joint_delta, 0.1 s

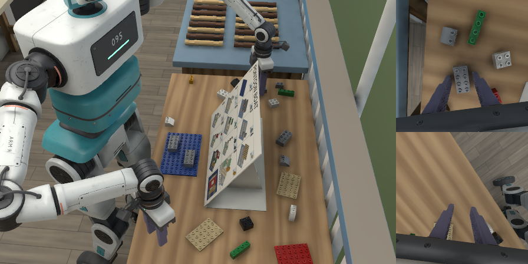R joints 65 61 -82 113 -106 82 -14, 400 -279 83, 0 0 -100, -92 40 0, 39. L joints 83 74 -115 84 92 -58 48, 406 511 19, 0 0 -100, 63 -78 0, 50. Torso joints 392. Base. Camera 769 -745 1067, -32 63 -71, 90 44 -1

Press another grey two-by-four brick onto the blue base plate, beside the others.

L499500500499500501500460 B500500500
